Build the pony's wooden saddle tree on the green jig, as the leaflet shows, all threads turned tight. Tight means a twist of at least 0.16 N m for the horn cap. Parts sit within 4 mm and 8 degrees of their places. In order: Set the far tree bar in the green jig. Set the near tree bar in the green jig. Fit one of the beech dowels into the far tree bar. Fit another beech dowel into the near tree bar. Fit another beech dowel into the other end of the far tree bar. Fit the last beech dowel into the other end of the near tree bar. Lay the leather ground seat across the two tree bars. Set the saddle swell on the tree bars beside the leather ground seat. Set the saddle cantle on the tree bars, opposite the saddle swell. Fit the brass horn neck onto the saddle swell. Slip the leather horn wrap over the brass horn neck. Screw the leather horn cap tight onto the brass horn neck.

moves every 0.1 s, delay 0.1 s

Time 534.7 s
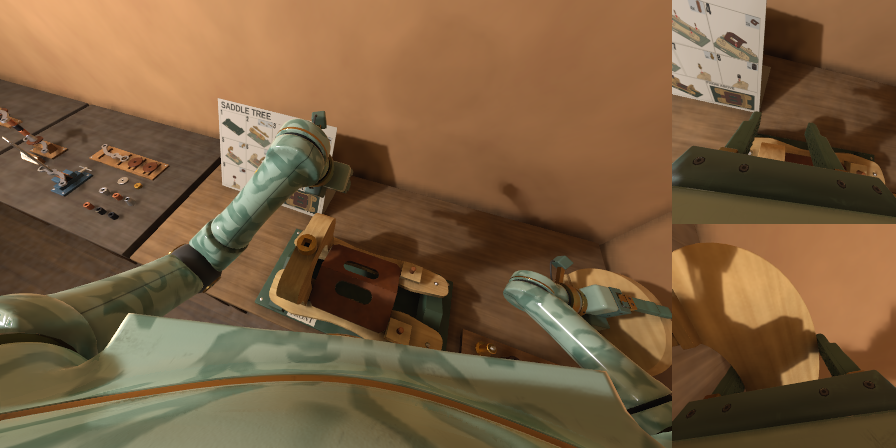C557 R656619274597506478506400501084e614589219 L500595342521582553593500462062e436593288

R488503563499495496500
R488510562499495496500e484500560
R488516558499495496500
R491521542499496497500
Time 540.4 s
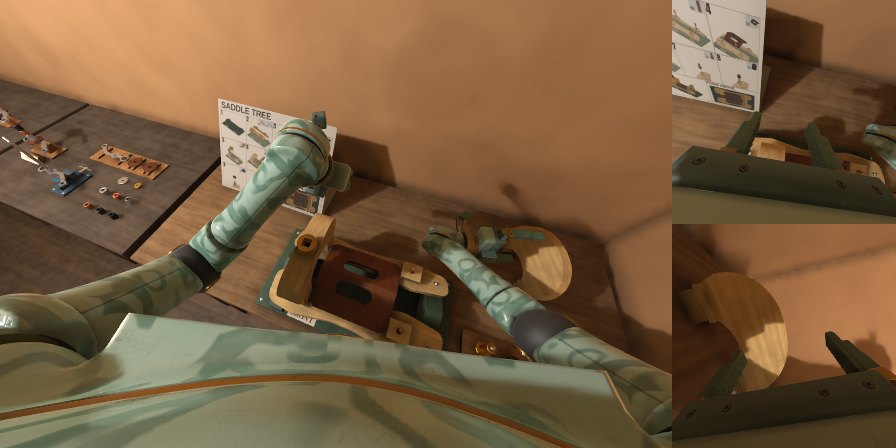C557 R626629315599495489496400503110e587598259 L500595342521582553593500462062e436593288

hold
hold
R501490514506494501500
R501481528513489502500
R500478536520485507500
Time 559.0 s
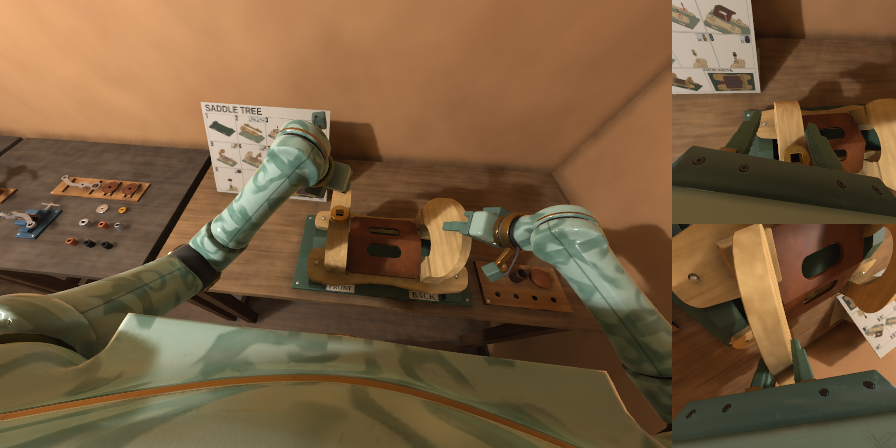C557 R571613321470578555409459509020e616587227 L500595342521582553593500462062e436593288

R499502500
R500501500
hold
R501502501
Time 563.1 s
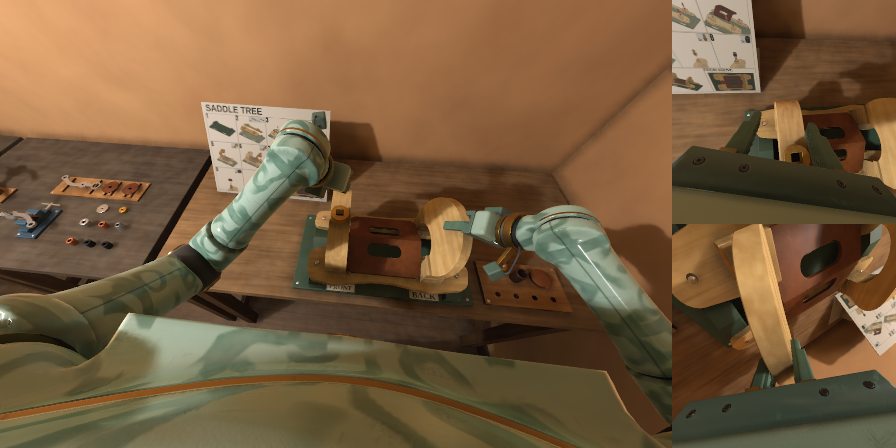C557 R571613322468577555410456509020e617587227 L500595342521582553593500462062e436593288

R502503497
R501503496
R501503495
R501503494
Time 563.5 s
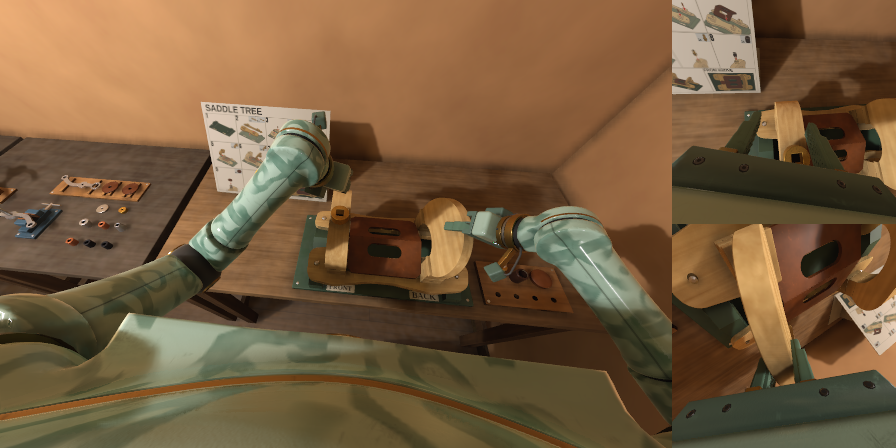C557 R571613321468577555410456509020e617586226 L500595342521582553593500462062e436593288

R500503494
R499503494
R499503495
R499502497
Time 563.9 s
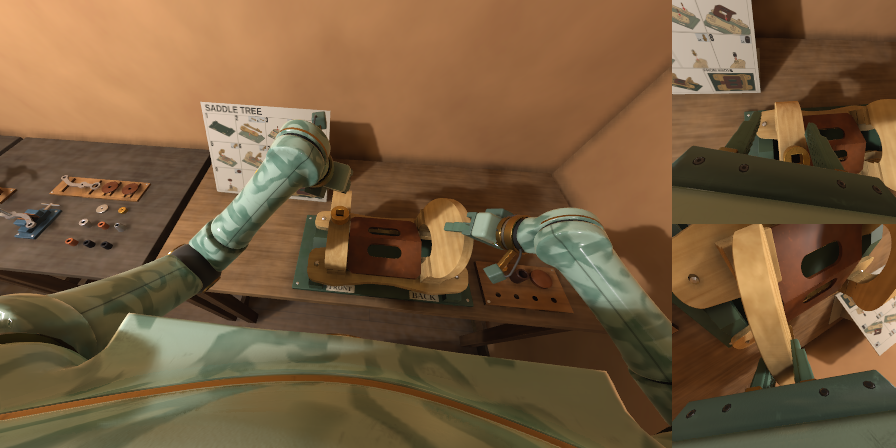C557 R571613321469577556410457509020e617586225 L500595342521582553593500462062e436593288

R499502499499499499500
R499502500
R499502501
R500502501500500500500
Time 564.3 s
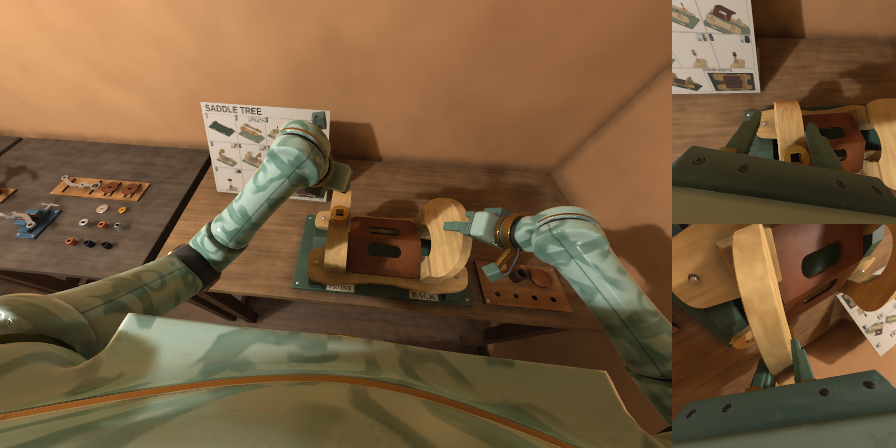C557 R571613321470577556410458509020e617587227 L500595342521582553593500462062e436593288

R500502502500501500500
hold
R500502501
R500502499
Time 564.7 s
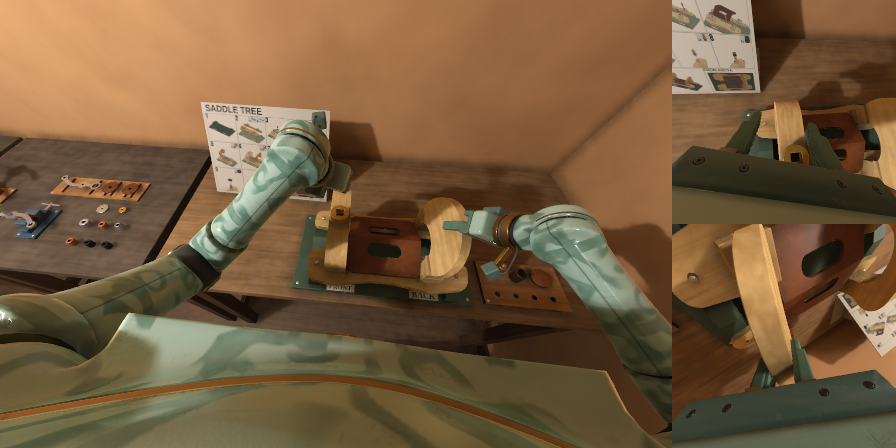C556 R571613322470578555410458510020e617587228 L500595342521582553593500462062e436593288

R500503499500499500500
hold
R499502499500498500500
R499502500500499500500
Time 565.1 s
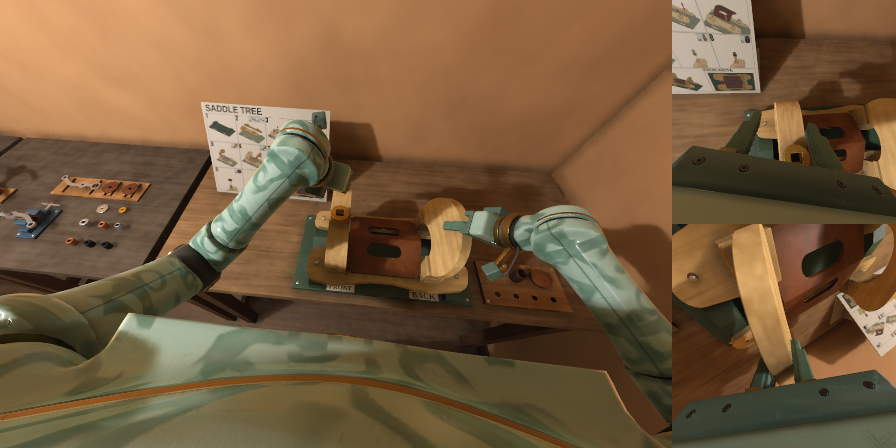C557 R571613322470578555410458510020e617587227 L500595342521582553593500462062e436593288

R500502499
R499502499
R498502499
R497502499
R497502499
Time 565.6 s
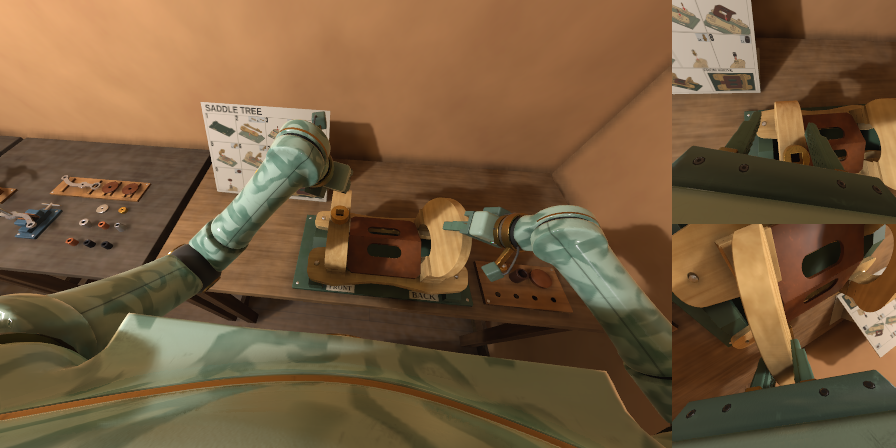C557 R571613322470578555409459509020e617587227 L500595342521582553593500462062e436593288

R496502499
R496502500
R495502500
R495502500
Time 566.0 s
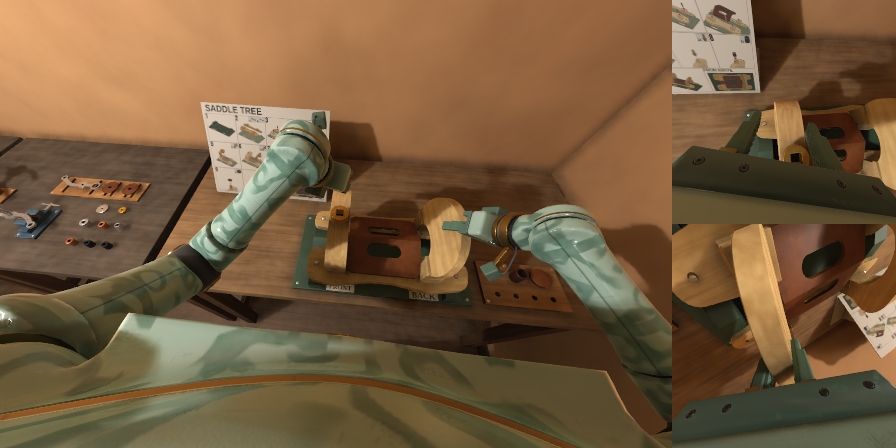C557 R570613322471578555409459509020e616587228 L500595342521582553593500462062e436593288

R495502501
R495502502
R494502503
R495502504
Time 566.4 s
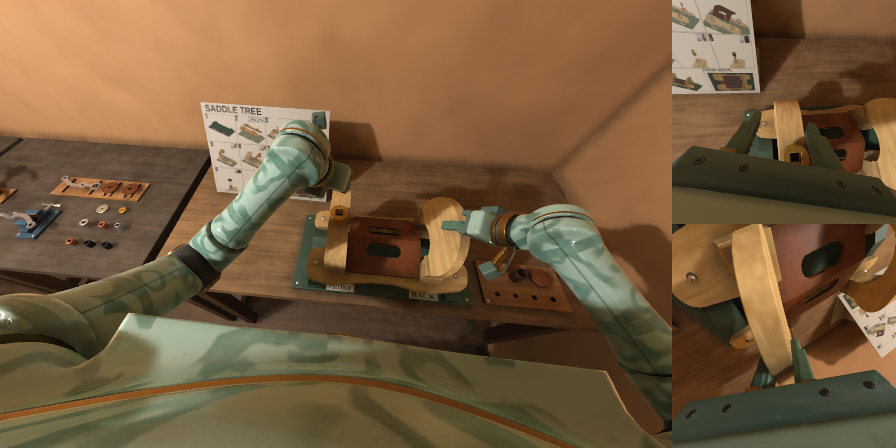C556 R570613322471578555409460510020e616587229 L500595342521582553593500462062e435593288

hold
R497502504500500502500
R498502502500502502500
R499502501500503502500
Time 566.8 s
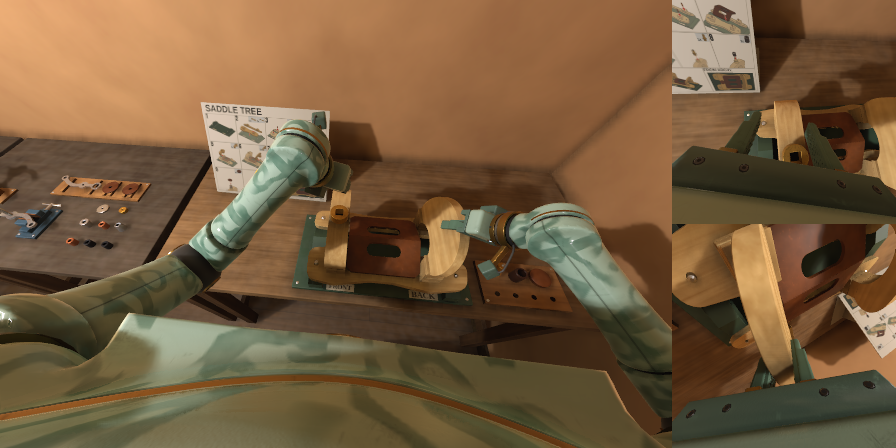C556 R570613323472578555409460510020e616587229 L500595342521582553593500462062e435593289

R500502499
R501502498500500502500
R500502498500497501500
R498502500499494501500
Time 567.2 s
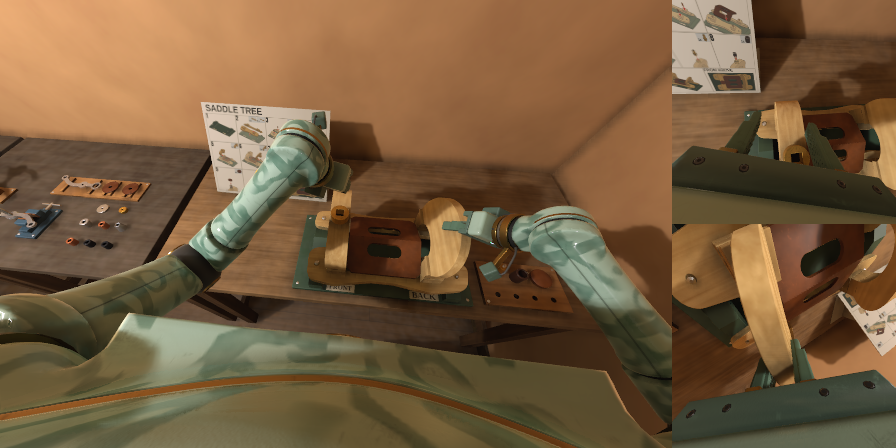C557 R571613322471577556410458510020e617587227 L500595342521582553593500462062e436593288

hold
R497502500500498501500
R498502500500501501500
R499502500500505501500
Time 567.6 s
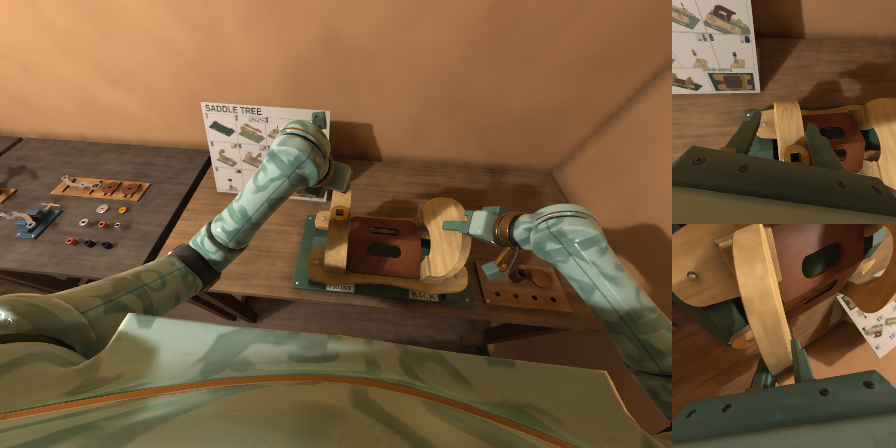C557 R571613322470578555409459508020e617586228 L500595342521582553593500462062e436593288

R500502500500506501500
R500502500500505501500
R501502500500502501500
R500502500500500501500
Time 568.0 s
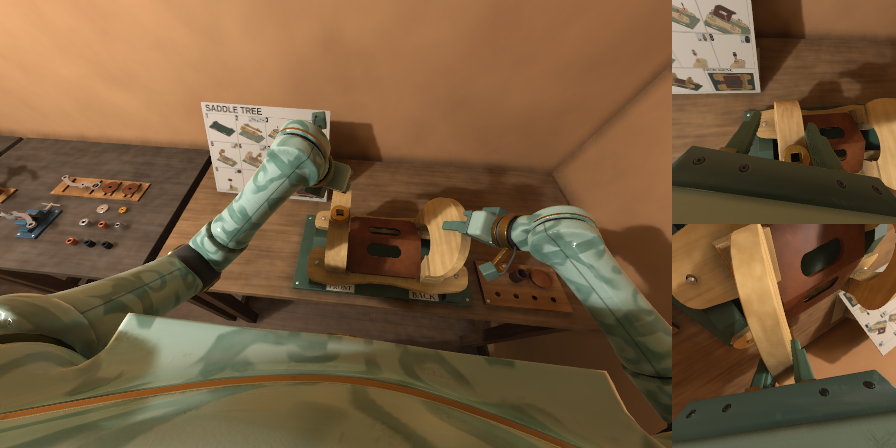C557 R571613322471578556410458512020e617587228 L500595342521582553593500462062e436593288

R500502501
R500502502
R501502502
R501502503
R502503503
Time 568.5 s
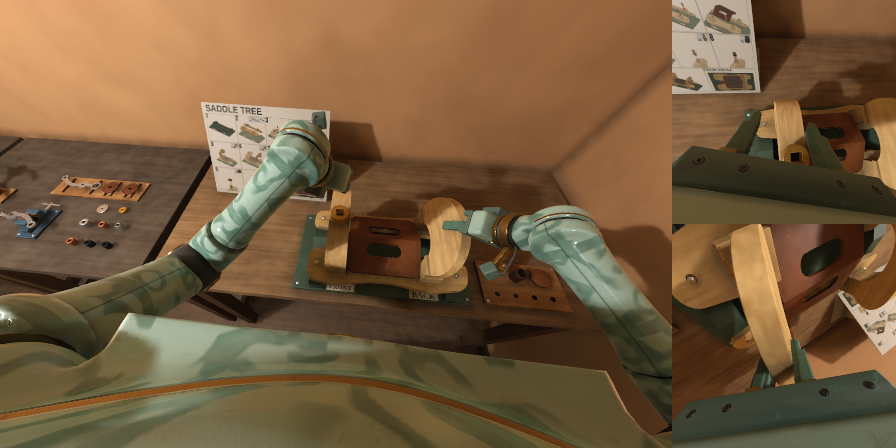C556 R571613322471577556410458511020e617587228 L500595342521582553593500462062e436593288

R502503504
R503502504
R504502504
R505503505
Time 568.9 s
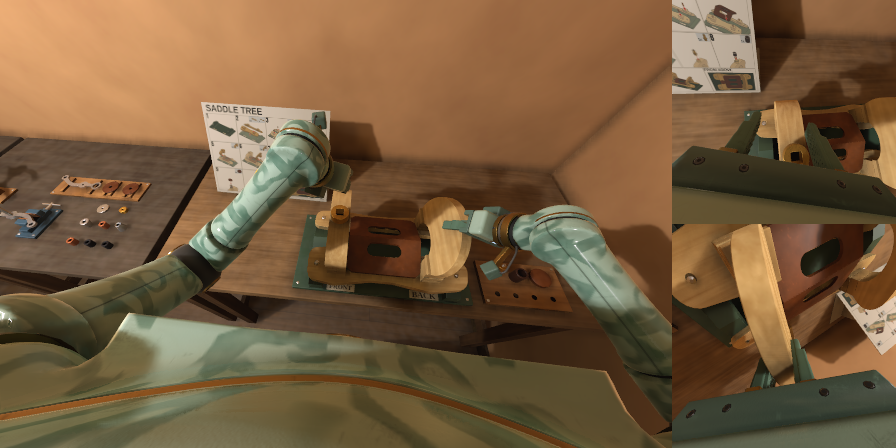C556 R571613323470577556410457511020e617587228 L500595342521582553593500462062e436593289

R505503505
R504503504
R503503502500499498500
R502503501500497498500
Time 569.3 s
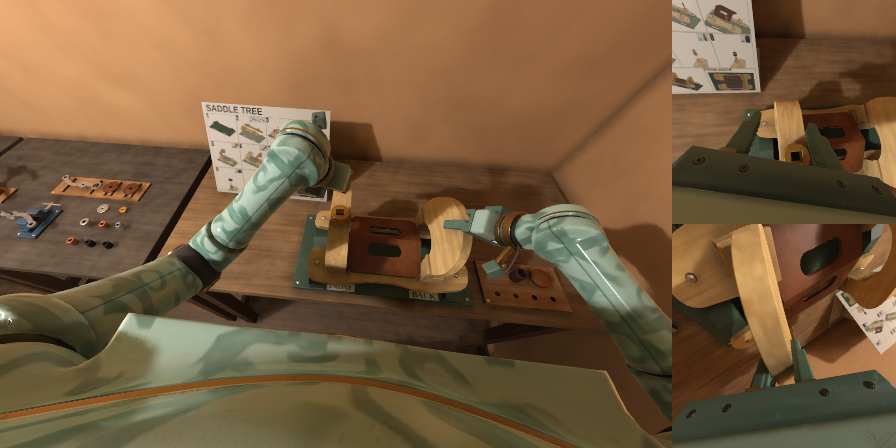C556 R572613323469577556411456510020e618586228 L500595342521582553593500462062e436593289

R501503499500495498500
R500503498
R500502497499498498500
R500503497499501499500
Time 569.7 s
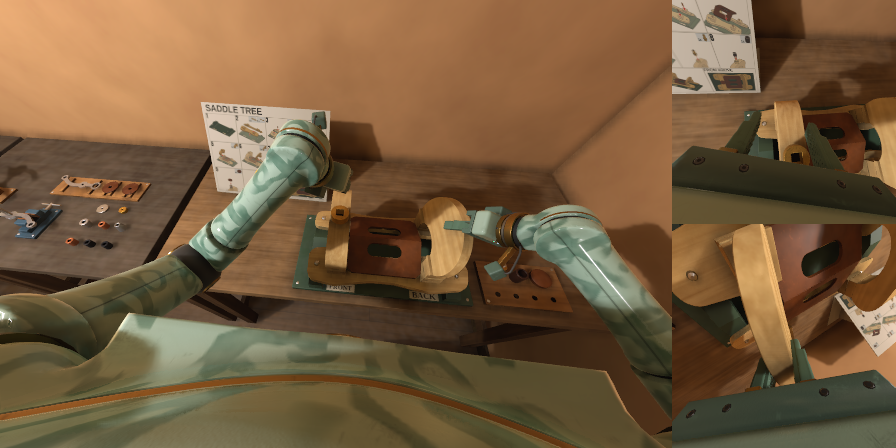C557 R571613322468577555410457508020e618586227 L500595342521582553593500462062e436593288

R501502498499505499500
R501502499499507499500
R502502499
R504503499
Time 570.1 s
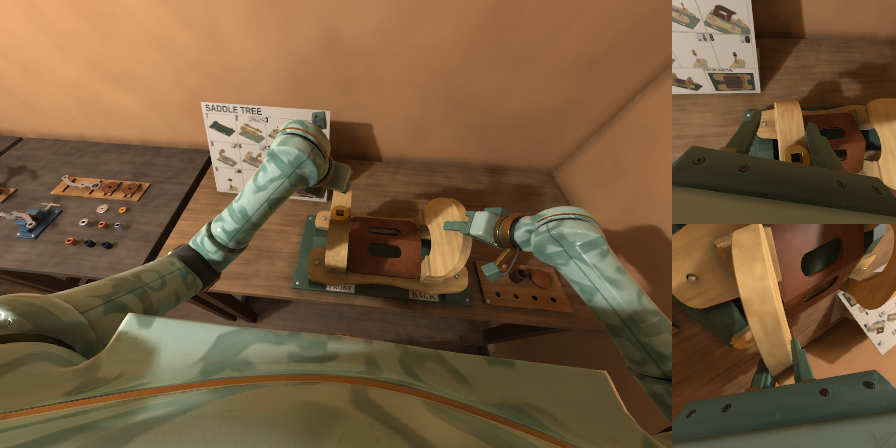C557 R571613322471577556410458511020e617586227 L500595342521582553593500462062e436593288

R505503499
R506503498
hold
R506503497
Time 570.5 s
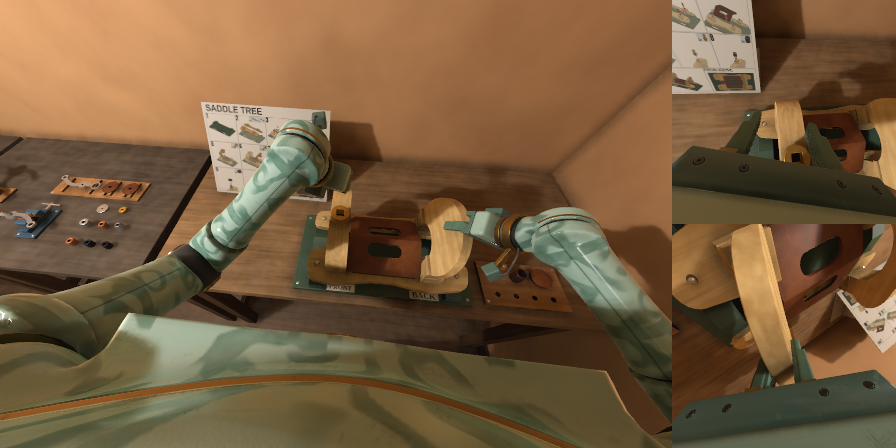C557 R572613322470577556411457512020e618586226 L500595342521582553593500462062e436593288

R506503496
R506503495
R506503495
R505503495499500497500
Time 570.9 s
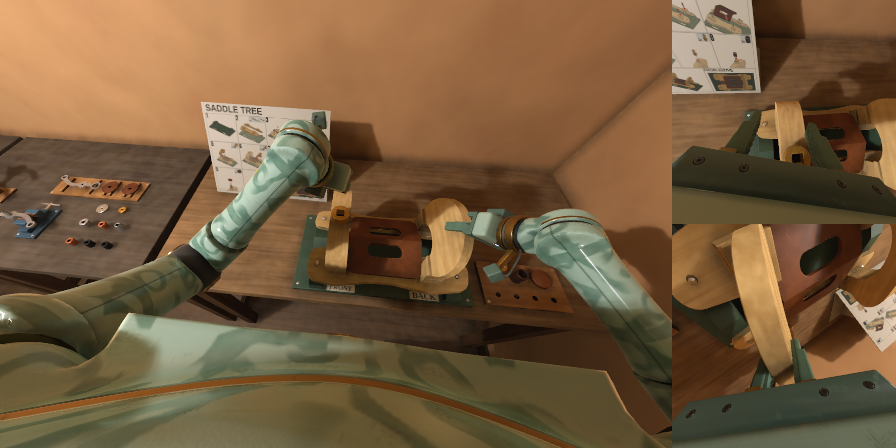C557 R572613321469576557411456512020e618586225 L500595342521582553593500462062e436593288

R503503497499495497500
R501504498499492496500
R500504499499492497500
R499503500499495497500
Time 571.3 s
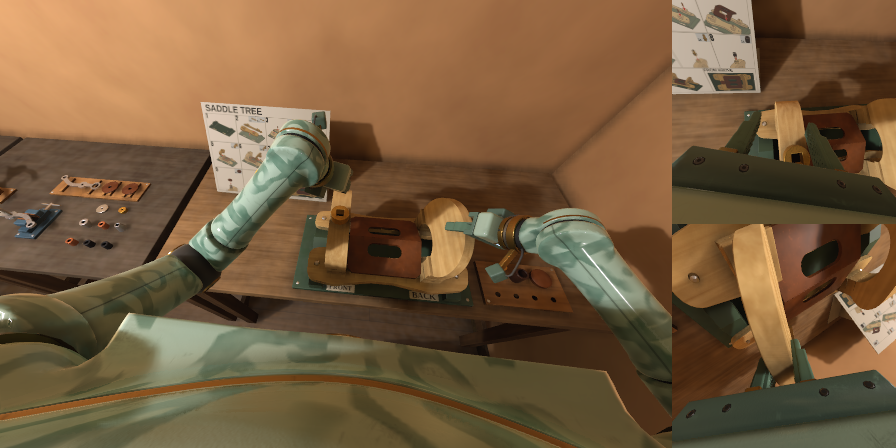C557 R572613321467576556411456508020e619585226 L500595342521582553593500462062e436593288

R499503501499500498500
R500503501499506499500
R501502501500508499500
R501502501500506499500
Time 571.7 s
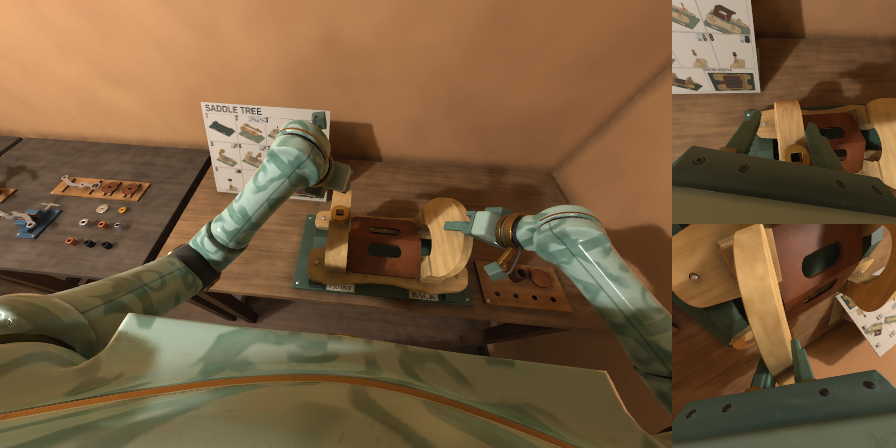C557 R571613322468577555410457509020e618585227 L500595342521582553593500462062e436593288

R502502500
R504502499
hold
R503503499
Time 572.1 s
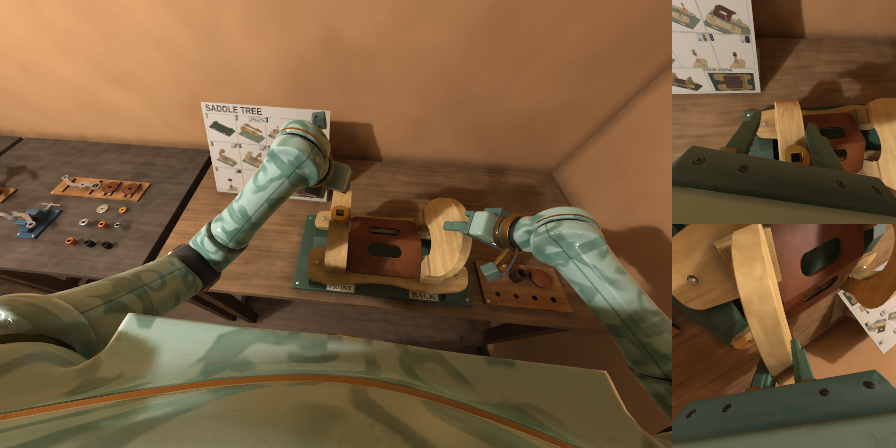C557 R571613321471577556410457512020e618586227 L500595342521582553593500462062e436593288

R503503497
R502503497
R502503496
R501503495
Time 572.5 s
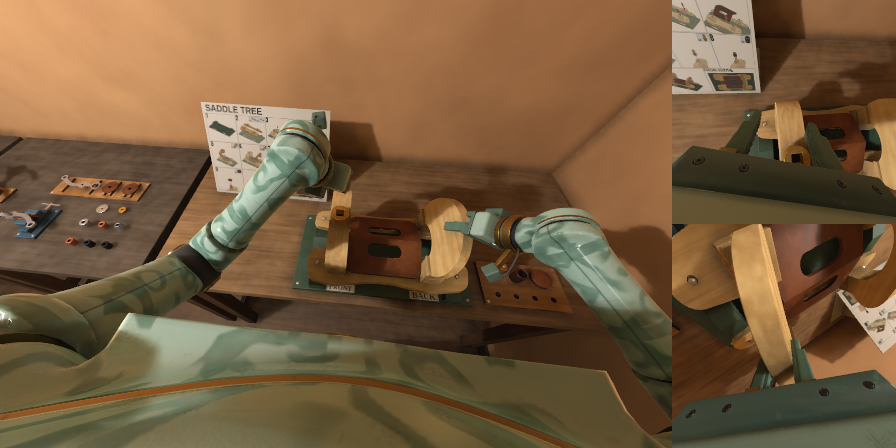C557 R571613321470577556411457512020e618585226 L500595342521582553593500462062e436593288

R500503494
R500503494499503499500
R499503495499500499500
R498502496499495499500
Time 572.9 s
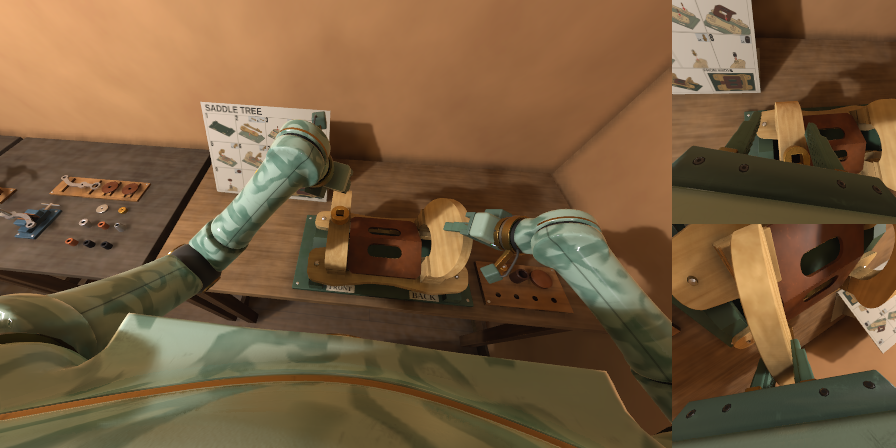C557 R571613321471577557410457512020e618586225 L500595342521582553593500462062e436593288

R498502498499491499500
R498502500499490500500
R499502501499495500500
R499502501500501500500
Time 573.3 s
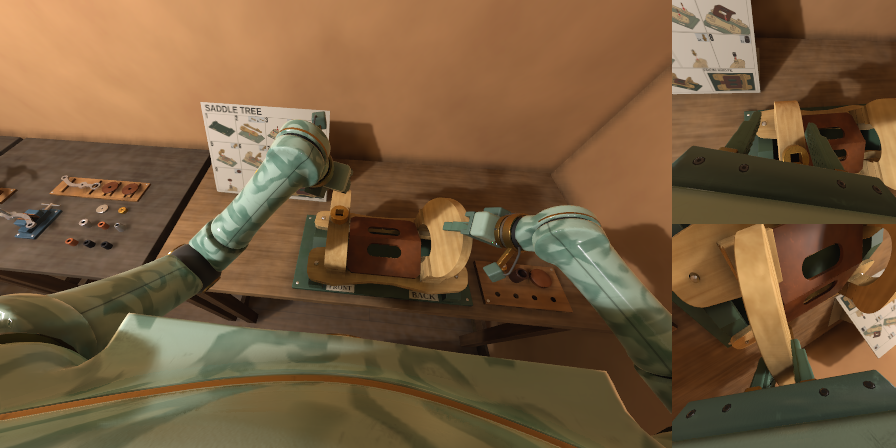C557 R571613321468578554410458507020e619584227 L500595342521582553593500462062e436593288

R499502502500506500500
R500502502500509500500
R501502501
R501502500
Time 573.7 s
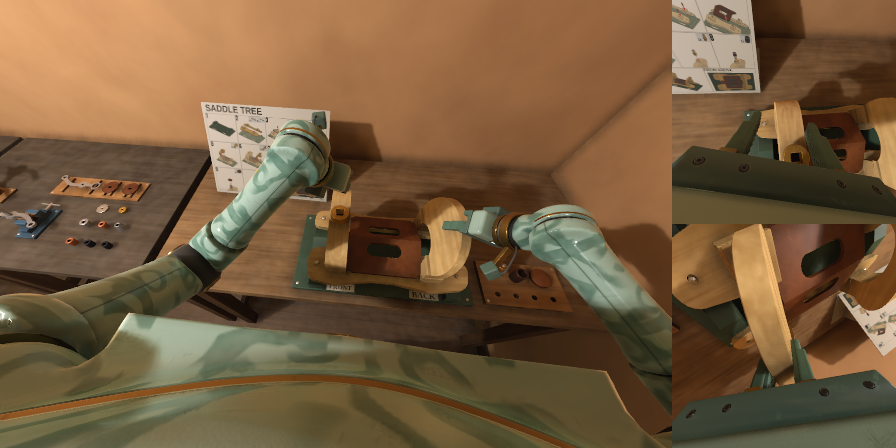C557 R571613322471578556410458512020e618585228 L500595342521582553593500462062e436593288

hold
R501502501
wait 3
R500499500500500500500
hold
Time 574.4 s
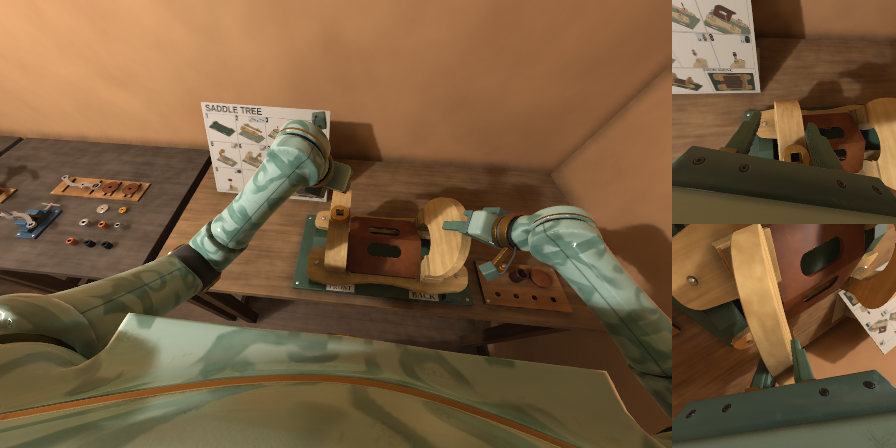C557 R571613322471578556410458512020e618585228 L500595342521582553593500462062e436593288

hold
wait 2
R500500500500500500520
hold
hold
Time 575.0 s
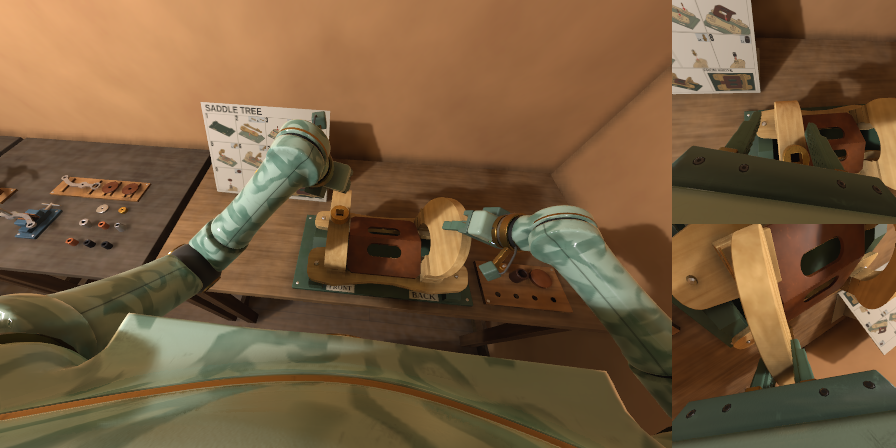C557 R571613322471578556410458512028e618585228 L500595342521582553593500462062e436593288

hold
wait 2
R504492500500503500500 L484496502500497500500
R509483499 L466493504501493500500
R514470498500500500500 L448492506501489499500e472502492
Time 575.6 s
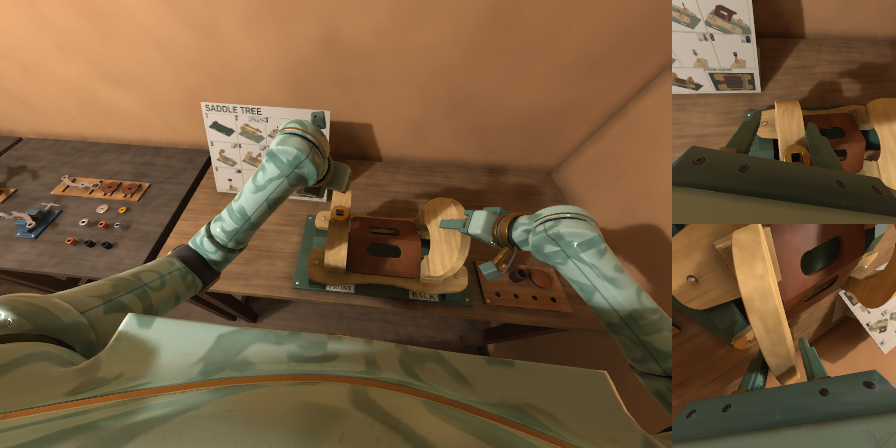C557 R571613322471578556410458513040e618585228 L500595342521582553593500463062e434593288

R519461497498495499500 L438494507501486499500e467502488
R525453495495487499500 L432495508501485500500e462500486
R529451492493479498500e529448510 L431497509501485500500e460497485
R528458491491473497500e520455514 L431498509501485500500e460495484
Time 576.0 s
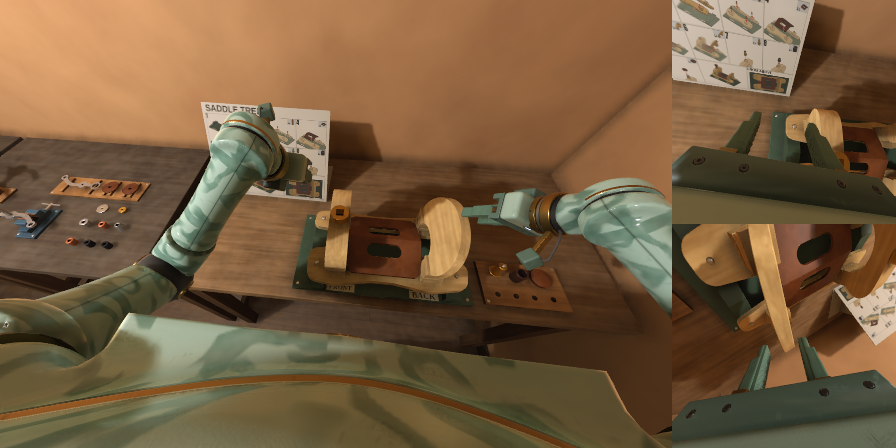C557 R579597321469580552409459508040e628572230 L474592346511581558598500481062e421594284

R526468490490468496500e511468521 L431498508501485500500e462493482
R522479489489466495500e504480526 L431498508501485501500e464492481
R520487489490465494500e499487530 L431500508501485501500e466491480
R519494490491465493500e496491532 L431501508501485501500e469491479
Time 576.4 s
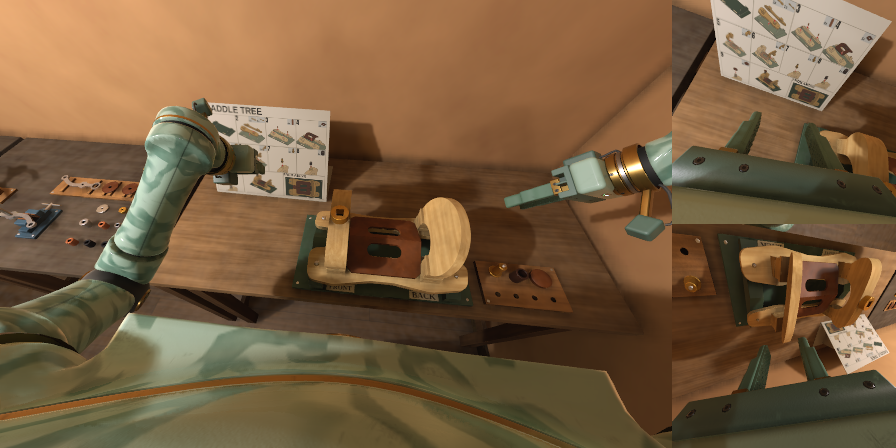C557 R590583316457587524410463475040e634557237 L445591349499580560600499502062e405591276

R518498491492466491500e495491531 L433502507501485500500e473491480
R517502492493466489500 L444504506501488500500e480493483
R517504492494466489500e496485525 L459505504501491501500
R517507493496466488500e498481519 L478503502501495501500
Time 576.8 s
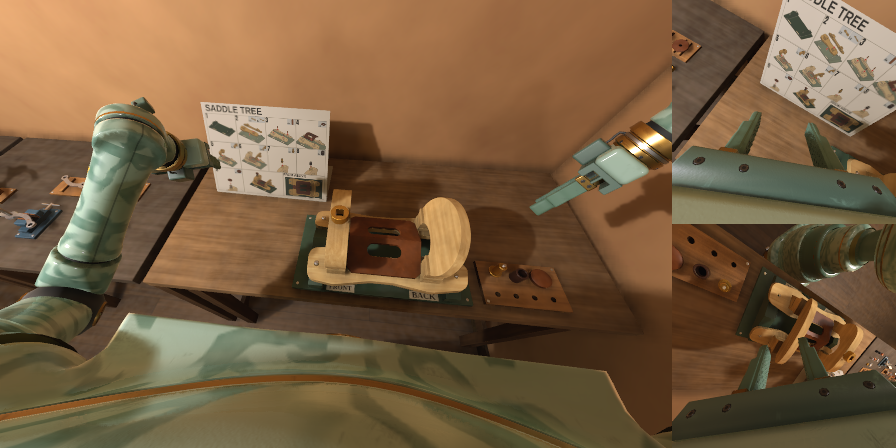C557 R598582312464593494428468439040e632553249 L418592353487580559598499522062e393588268

R517509494497466488510e499481514 L493501500
R516511494499466488500e499485511
R516512495500466488500e500489506
R515513496502467488500e501493501
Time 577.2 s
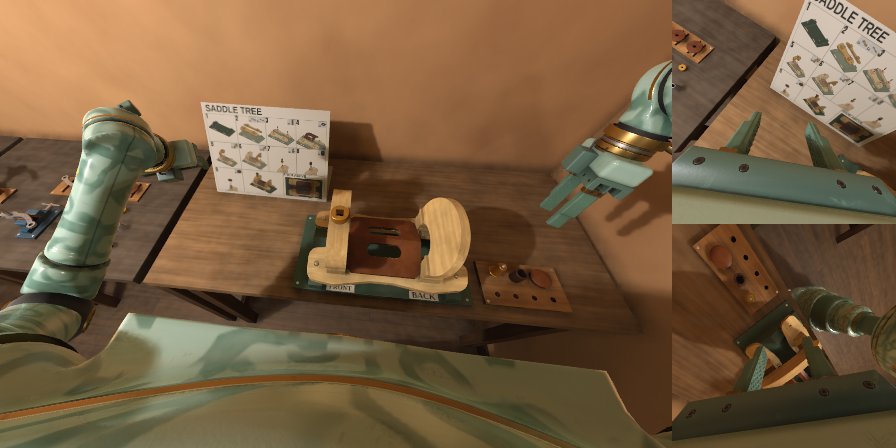C557 R605585310487596477460473412050e632546255 L412594353484579559596500526062e391587266

R514514498503467488500e501496499
R514516499504467489500
R513517499506467490500
R512519500507466491500
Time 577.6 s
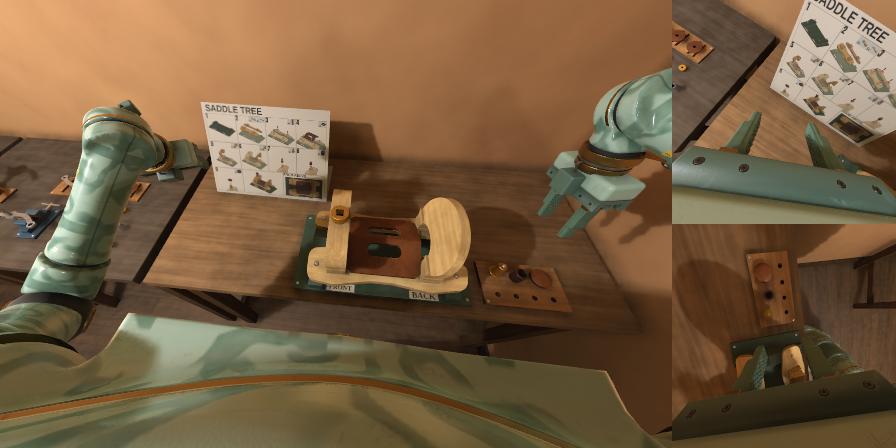C557 R611591309515597480502480402050e632545254 L412593353484579559596500526062e392587266

R511520501508466491500
R510522501509467492500
R509523501510467494500
R508525502511466495500
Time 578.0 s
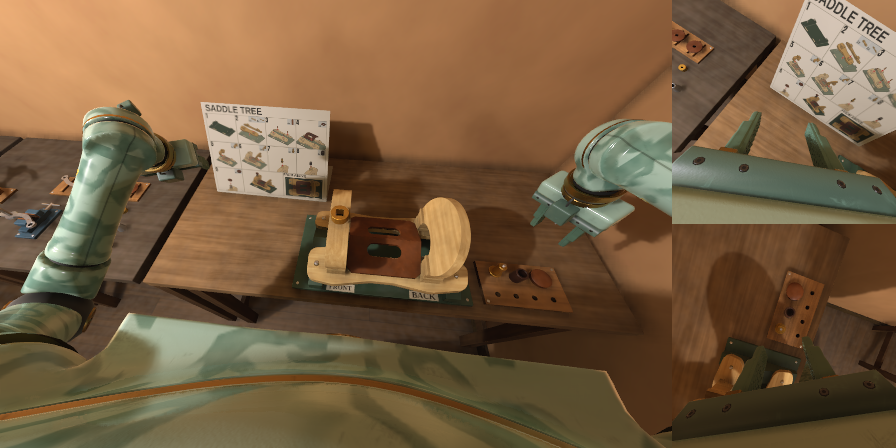C557 R615600309531595502546487412050e634552245 L412593353484579559596500526062e392587266

R507527503512466496500
R505529503512466497500
R503532503513466499500
R502538503513466501500
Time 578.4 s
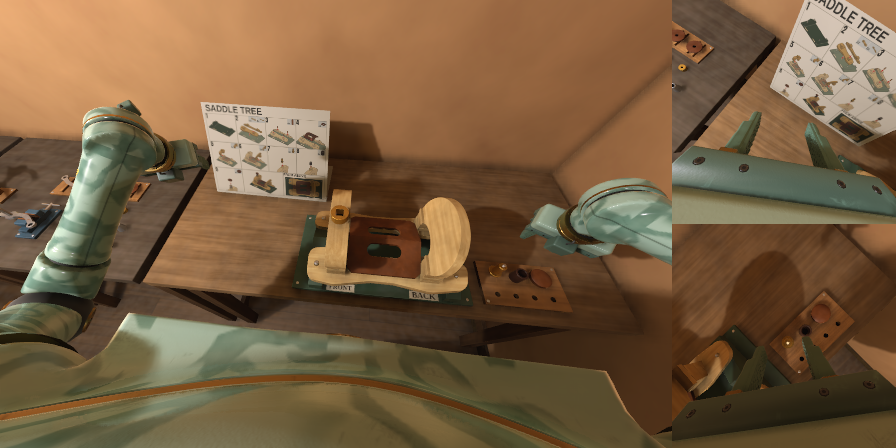C557 R618612310529590531581494442050e637549231 L412593353484579559596500526062e392587266

R501543501512468502500
R501543499509476502500
R501537499505485501500
R500525500502493501500
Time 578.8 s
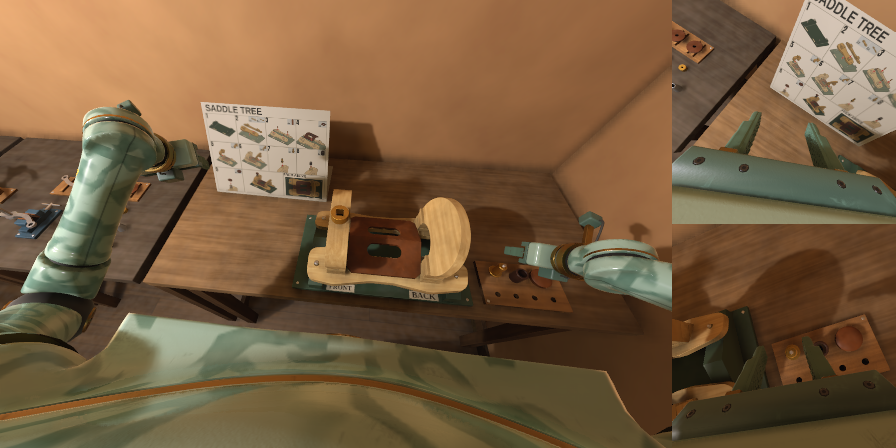C557 R618628311509584554598501482050e638545224 L412593353484579559596500526062e392587266

R500514500
R501507499
hold
hold
